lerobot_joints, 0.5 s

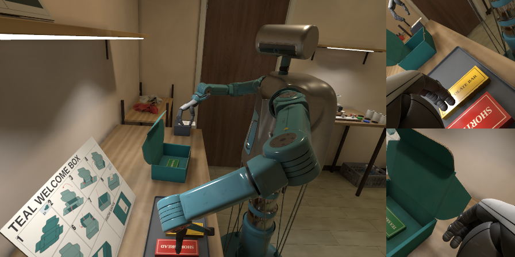R joints 60 56 -62 115 65 -56 42, 469 -156 173, -12 32 -94, 94 35 0, 28, tips 15 25 124, 21 69 126, 4 69 125. L joints 74 84 -102 76 139 -63 -109, 339 500 56, -1 0 -100, -22 98 0, 60, tips 16 -10 124, 21 -84 125, 4 -86 125. Torso joints 375. Base. Camera 245 977 611, 15 -92 -38, -98 -19 7
{"right_j1.pos": 60.3, "right_j2.pos": 55.9, "right_j3.pos": -62.3, "right_j4.pos": 115.4, "right_j5.pos": 65.2, "right_j6.pos": -55.6, "right_j7.pos": 42.3, "right_grip.pos": 30, "right_thumb_x.pos": 14.8, "right_thumb_y.pos": 25.1, "right_thumb_z.pos": 124.2, "right_index_x.pos": 20.9, "right_index_y.pos": 68.6, "right_index_z.pos": 125.6, "right_middle_x.pos": 4.2, "right_middle_y.pos": 68.5, "right_middle_z.pos": 124.8, "left_j1.pos": 73.7, "left_j2.pos": 83.7, "left_j3.pos": -102.3, "left_j4.pos": 75.5, "left_j5.pos": 139.0, "left_j6.pos": -63.2, "left_j7.pos": -108.6, "left_grip.pos": 63, "left_thumb_x.pos": 15.6, "left_thumb_y.pos": -10.0, "left_thumb_z.pos": 124.4, "left_index_x.pos": 21.4, "left_index_y.pos": -83.9, "left_index_z.pos": 125.3, "left_middle_x.pos": 4.4, "left_middle_y.pos": -86.3, "left_middle_z.pos": 125.1, "t1.pos": 374.8, "forward.pos": 0.0, "left.pos": 0.0, "turn_left.pos": 0.0}

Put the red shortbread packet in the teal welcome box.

{"right_j1.pos": 60.3, "right_j2.pos": 55.9, "right_j3.pos": -62.3, "right_j4.pos": 115.4, "right_j5.pos": 65.2, "right_j6.pos": -55.6, "right_j7.pos": 42.3, "right_grip.pos": 30, "right_thumb_x.pos": 14.7, "right_thumb_y.pos": 25.1, "right_thumb_z.pos": 124.2, "right_index_x.pos": 20.9, "right_index_y.pos": 68.9, "right_index_z.pos": 124.8, "right_middle_x.pos": 4.2, "right_middle_y.pos": 68.7, "right_middle_z.pos": 124.9, "left_j1.pos": 74.4, "left_j2.pos": 79.4, "left_j3.pos": -110.3, "left_j4.pos": 70.8, "left_j5.pos": 145.2, "left_j6.pos": -59.7, "left_j7.pos": -115.4, "left_grip.pos": 66, "left_thumb_x.pos": 14.6, "left_thumb_y.pos": -7.8, "left_thumb_z.pos": 124.4, "left_index_x.pos": 21.4, "left_index_y.pos": -86.5, "left_index_z.pos": 125.3, "left_middle_x.pos": 4.4, "left_middle_y.pos": -86.5, "left_middle_z.pos": 125.1, "t1.pos": 374.9, "forward.pos": -0.1, "left.pos": 0.1, "turn_left.pos": 0.0}
